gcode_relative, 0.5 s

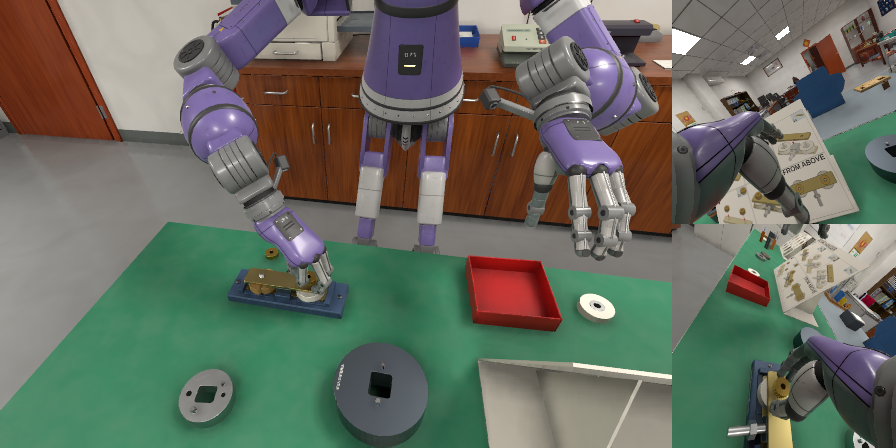R 521 -124 61, -1 -2 -100, 44 90 -3, 34, tips 15 22 124, 24 71 125, 7 73 125, -10 41 61. L 530 217 227, 43 2 -90, -88 -22 -42, 96, tips 15 12 123, 21 -106 124, 4 -106 125, -13 -107 122. Base. Camera 912 40 534, -74 -20 -65, -22 97 -5

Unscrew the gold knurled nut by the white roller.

T1 G91 G1 X0.2 Y1.0 Z-0.6 A0.2 B-0.3 C-48.6 S34.4
T1 M100 (ring) 0.0 -0.7 3.9
